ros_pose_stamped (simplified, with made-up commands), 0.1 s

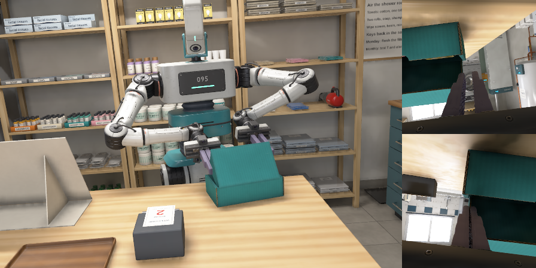R 548 -97 98, 96 -5 -28, 5 100 2, 2. L 503 125 115, 96 -1 -29, 0 100 -2, 14. Base. Camera 1659 -410 497, -94 24 -23, 26 96 -7
right_pose: {position: {x: 0.5478, y: -0.0973, z: 0.0978}, orientation: {x: 0.028, y: 0.799, z: -0.008, w: 0.601}}
right_gripper: {position: 0.0019}
left_pose: {position: {x: 0.5032, y: 0.1253, z: 0.1147}, orientation: {x: -0.006, y: 0.803, z: -0.008, w: 0.596}}
left_gripper: {position: 0.0141}
base: {forward: 0.0000, left: 0.0000, turn_left: 0.000}

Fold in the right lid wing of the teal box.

right_pose: {position: {x: 0.5480, y: -0.0963, z: 0.0978}, orientation: {x: 0.029, y: 0.798, z: -0.007, w: 0.602}}
right_gripper: {position: 0.0005}
left_pose: {position: {x: 0.5132, y: 0.1452, z: 0.1264}, orientation: {x: -0.003, y: 0.831, z: -0.007, w: 0.556}}
left_gripper: {position: 0.0101}
